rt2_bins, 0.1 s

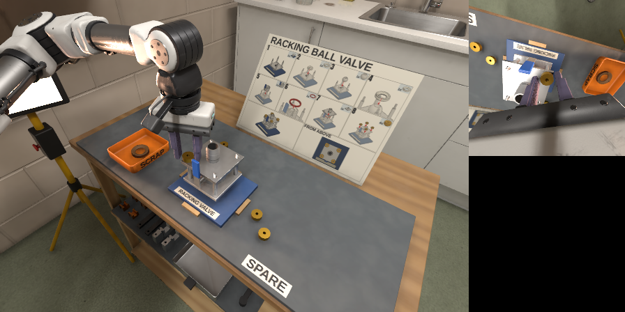R 562 -209 139, -1 0 -100, -33 94 0, 32. Camera 263 -472 504, 65 33 -69, 49 -87 5

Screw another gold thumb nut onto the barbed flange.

0 128 128 134 128 128 132 167
